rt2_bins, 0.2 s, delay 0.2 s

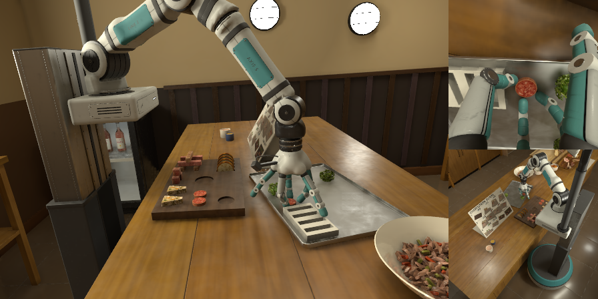R 600 -256 19, 2 -2 -100, 66 75 0, 39, tips 0 -28 145, 105 -34 136, 18 25 146, -14 20 145, -103 -34 137. Base. Camera 425 -957 402, 0 95 -30, 100 -2 -7

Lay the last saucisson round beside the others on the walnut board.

0 127 129 128 128 128 128 194 128 128 128 128 128 128 128 128 128 128 128 128 128 128 128 128 128 128
